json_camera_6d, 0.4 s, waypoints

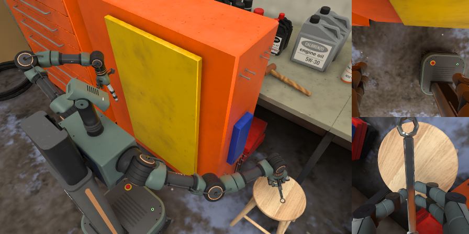R 535 343 1322, 35 57 74, -94 21 28, 7, tips 0 -11 144, 12 12 146, -12 12 146. L -394 -137 1472, 4 67 74, 75 47 -46, 126, tips 0 75 145, 12 -74 147, -12 -74 147. Camera 1844, -4 -67 -74
{"right": {"position": [0.535, 0.343, 1.322], "rotation": [-0.006, 0.795, -0.606, -0.936, 0.210, 0.284], "gripper": 0.007, "thumb": [0.000, -0.011, 0.144], "index": [0.012, 0.012, 0.146], "middle": [-0.012, 0.012, 0.146]}, "left": {"position": [-0.394, -0.137, 1.472], "rotation": [0.663, -0.571, 0.484, 0.748, 0.474, -0.465], "gripper": 0.126, "thumb": [0.000, 0.075, 0.145], "index": [0.012, -0.074, 0.147], "middle": [-0.012, -0.074, 0.147]}}

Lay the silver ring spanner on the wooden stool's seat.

{"right": {"position": [0.536, 0.369, 1.350], "rotation": [-0.006, 0.795, -0.606, -0.936, 0.210, 0.284], "gripper": 0.000, "thumb": [0.000, 0.015, 0.130], "index": [0.012, -0.013, 0.132], "middle": [-0.012, -0.013, 0.132]}, "left": {"position": [-0.392, -0.111, 1.501], "rotation": [0.663, -0.573, 0.483, 0.748, 0.474, -0.464], "gripper": 0.126, "thumb": [0.000, 0.075, 0.145], "index": [0.012, -0.074, 0.147], "middle": [-0.012, -0.074, 0.147]}}
